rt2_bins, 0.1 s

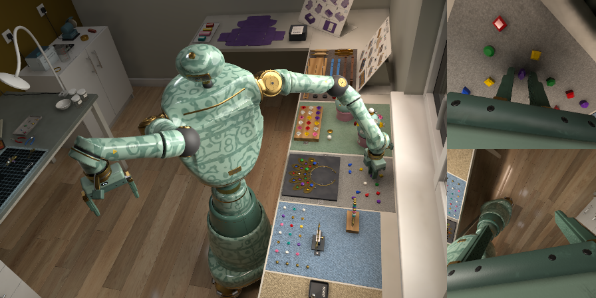R 362 -448 585, 0 0 -100, 0 -100 0, 110. L 321 591 18, 0 0 -100, 96 -26 0, 25. Base. Camera 1184 -343 1397, -70 21 -68, 43 89 -16

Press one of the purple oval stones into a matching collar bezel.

0 128 128 128 128 128 128 0 128 128 128 128 128 128 255 128 128 128
